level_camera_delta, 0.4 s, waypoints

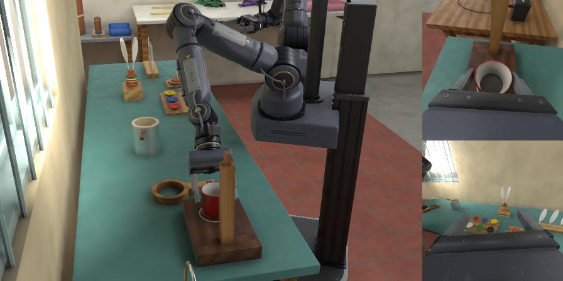R 95 437 2068, -87 7 -49, -49 -6 87, 110. L 12 630 993, 15 65 -74, -98 -1 -21, 83. Base. Camera 714, 0 43 90, 100 0 0

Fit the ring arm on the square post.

R500500500500500500500 L499495504500500500504 B500500500
